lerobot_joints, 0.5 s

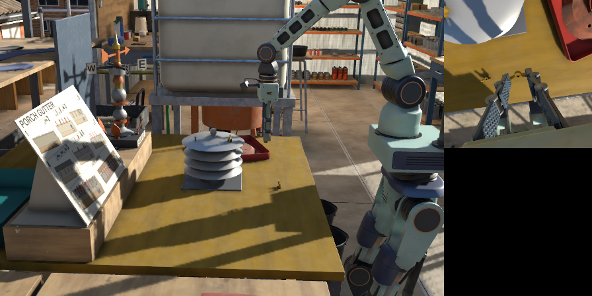R joints -11 23 -25 113 13 47 -25, 461 -71 1036, 0 0 -100, 9 -100 0, 33. Torso joints 437. Base. Camera 556 1664 1548, 3 -95 -31, -100 -4 1
{"j1.pos": -11.4, "j2.pos": 23.0, "j3.pos": -24.7, "j4.pos": 112.9, "j5.pos": 12.8, "j6.pos": 46.9, "j7.pos": -25.3, "grip.pos": 24, "t1.pos": 436.7, "forward.pos": 0.0, "left.pos": 0.0, "turn_left.pos": 0.0}

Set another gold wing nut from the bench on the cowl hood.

{"j1.pos": -6.7, "j2.pos": 26.4, "j3.pos": -19.8, "j4.pos": 95.2, "j5.pos": 9.7, "j6.pos": 60.5, "j7.pos": -42.5, "grip.pos": 16, "t1.pos": 436.7, "forward.pos": 0.0, "left.pos": 0.0, "turn_left.pos": 0.0}
